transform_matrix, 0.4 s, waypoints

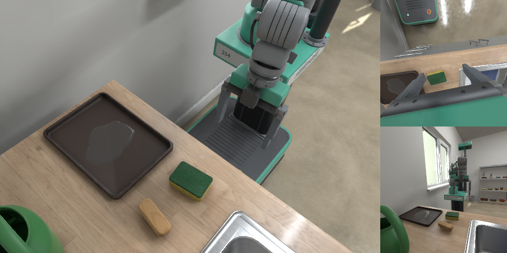R 533 226 164, 16 2 -99, -10 100 0, 110. Camera 971 395 748, -49 -36 -79, -64 76 6
matrix: -0.982 -0.095 0.165 0.533 -0.093 0.995 0.018 0.226 -0.166 0.003 -0.986 0.164; gripper: 0.110

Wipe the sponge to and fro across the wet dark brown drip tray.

matrix: -0.957 -0.134 0.255 0.613 -0.131 0.991 0.030 0.194 -0.257 -0.005 -0.966 0.122
